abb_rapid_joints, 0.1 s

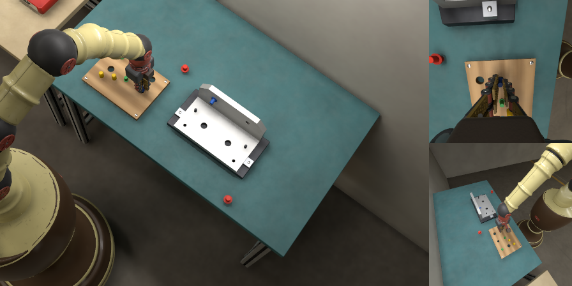R joints 3 24 35 86 0 34 86, 612 -26 55, 1 0 -100, -100 -3 -1, 10. Torso joints 255. Base. Camera 24 -599 1783, 32 13 -94, 62 -78 10
MoveAbsJ [2.7,23.8,35.0,86.1,0.2,34.2,85.5], vmax, fine, tool0;
g_MoveTo 10.4;
Set_torso [254.6];
Set_base [0.0,0.0,0.0];

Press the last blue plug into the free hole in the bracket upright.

MoveAbsJ [4.6,20.1,34.4,88.0,3.9,35.3,81.6], vmax, fine, tool0;
g_MoveTo 0.0;
Set_base [0.0,0.1,0.0];
